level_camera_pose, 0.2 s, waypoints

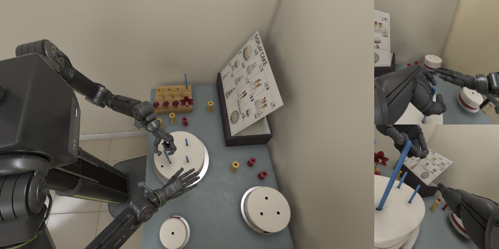R -85 790 139, 26 91 33, 82 -39 41, 24, tips 47 87 62, 22 121 81, 4 126 89, -15 122 82, -33 103 71. L -143 705 227, -8 57 -82, -100 -1 9, 13, tips 14 -21 90, 14 -58 92, 6 -36 62, -8 -34 55, -18 -33 50. Base. Camera 953, -6 89 46, 100 7 0
R479697285526591533582461541024t500500500i500500500m500500500r500500500l500500500 L464676307492557418400499509013t500500500i500500500m500500500r500500500l500500500 B500500500

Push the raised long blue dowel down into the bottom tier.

R479697285527590533582461542024m500503496 L465670308494557418400500507013
